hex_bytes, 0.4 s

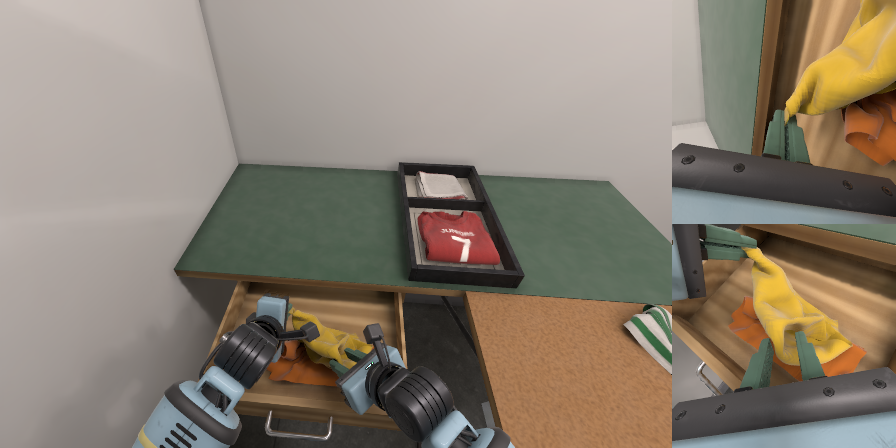R 14 610 273, -49 65 58, 77 2 64, 29. L -109 590 375, 13 62 77, -11 79 -61, 2. Base. Head 5 42. Camera 1411, 0 67 74, 100 0 0

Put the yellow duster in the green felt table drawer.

85C7F56AC87B74B782B31800800800800800800FB6800800800800800
